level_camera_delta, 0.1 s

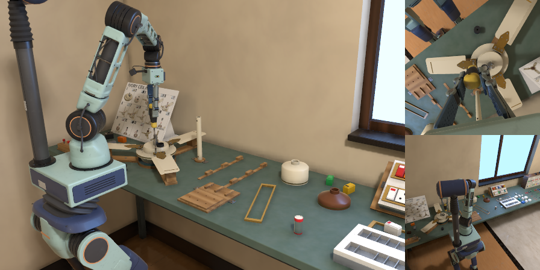R -220 429 1633, -5 100 -3, -49 1 87, 31. Base. Camera 689, -1 31 95, 100 3 0

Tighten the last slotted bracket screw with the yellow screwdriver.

R499500501500445500491
